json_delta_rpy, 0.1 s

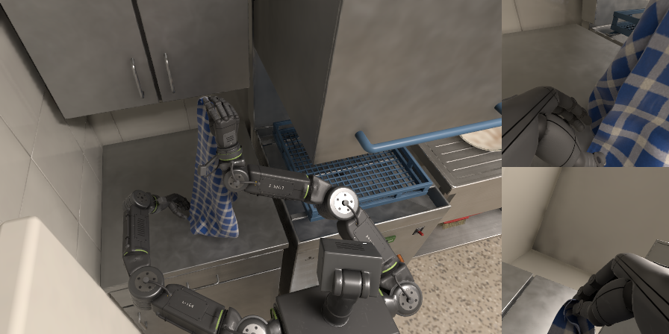R 497 206 647, 86 25 45, -41 -21 89, 0, tips 12 35 104, 18 43 106, 4 42 105, -11 38 102, -23 39 92. L 566 333 114, -37 -57 -73, -92 35 19, 35, tips 12 -16 104, 17 -63 106, 3 -63 106, -10 -64 102, -23 -66 92. Camera -178 266 1188, 63 -15 -76, -25 -97 -1

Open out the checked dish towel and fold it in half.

{"left": {"position": {"x": -4.7, "y": -4.4, "z": -0.8}, "rotation": {"roll": -0.1, "pitch": -0.3, "yaw": -0.1}, "grip": 0.44}}
